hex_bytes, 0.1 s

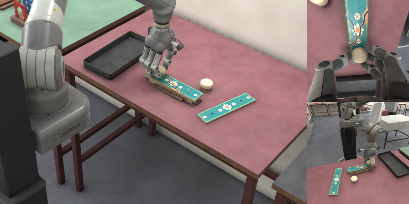R 60 1120 1589, 0 100 0, -72 0 -69, 41, tips 0 -29 174, 30 24 175, 0 36 179, -30 22 176. Base. Camera 1988, 2 63 78, 100 -3 0

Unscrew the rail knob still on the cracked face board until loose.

7FD7F98018007FE51ED398007E181C800800800800800800800800800800800800
